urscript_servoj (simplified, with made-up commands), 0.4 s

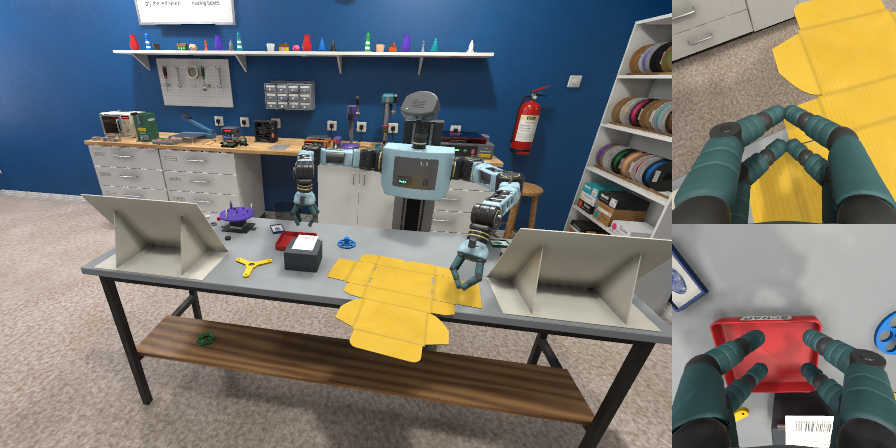R joints 104 71 -100 95 94 -92 -77, 479 -395 87, 1 -2 -100, -18 98 -2, 34, tips 19 -25 131, 19 25 131, -19 25 131, -19 -25 131. L joints 93 32 -98 57 90 -49 101, 736 219 89, 58 -17 -79, -28 -96 0, 0, tips 19 7 131, 19 -6 131, -19 -4 130, -19 10 131. Torso joints 543. Base. Camera 1596 109 637, -86 -28 -42, -32 95 2
right: servoj([1.8158, 1.2408, -1.7527, 1.6590, 1.6320, -1.6051, -1.3412])
right: rq_move(178)
right: set_thumb([0.019, -0.025, 0.131])
right: set_index([0.019, 0.025, 0.131])
right: set_middle([-0.019, 0.025, 0.131])
right: set_ring([-0.019, -0.025, 0.131])
left: servoj([1.6314, 0.5596, -1.7118, 0.9908, 1.5635, -0.8601, 1.7572])
left: rq_move(255)
left: set_thumb([0.019, 0.007, 0.131])
left: set_index([0.019, -0.006, 0.131])
left: set_middle([-0.019, -0.004, 0.130])
left: set_ring([-0.019, 0.010, 0.131])
set_torso([0.543])
set_base([0.000, 0.000, 0.0000])

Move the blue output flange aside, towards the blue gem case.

right: servoj([1.8005, 1.1141, -1.7240, 1.9175, 1.6809, -1.5821, -0.9479])
right: rq_move(177)
right: set_middle([-0.019, 0.026, 0.131])
right: set_ring([-0.019, -0.026, 0.131])
left: servoj([1.6320, 0.5479, -1.7181, 0.9743, 1.5456, -0.8535, 1.7902])
left: rq_move(254)
left: set_thumb([0.019, 0.004, 0.129])
left: set_index([0.019, -0.001, 0.129])
left: set_middle([-0.019, -0.001, 0.129])
left: set_ring([-0.019, 0.004, 0.129])
set_base([0.000, 0.000, -0.0001])
